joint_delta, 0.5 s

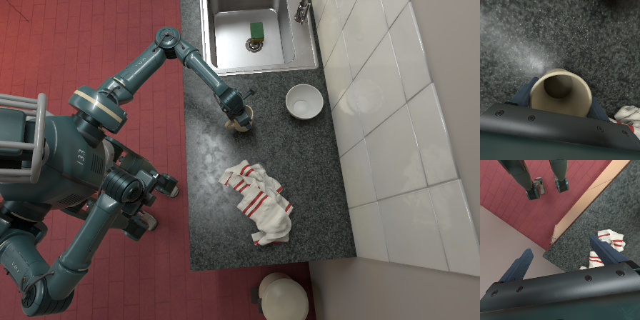R joints 117 3 -80 87 -63 102 -91, 346 67 286, 0 0 -100, 0 100 0, 110. L joints 66 86 -67 104 -105 86 -102, 405 508 64, 11 20 -97, 87 -50 0, 79. Torso joints 417. Camera 641 109 1153, -14 22 -97, 86 52 -1

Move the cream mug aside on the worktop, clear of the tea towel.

R502500502499502502500500 L595322489265457562417490 T498
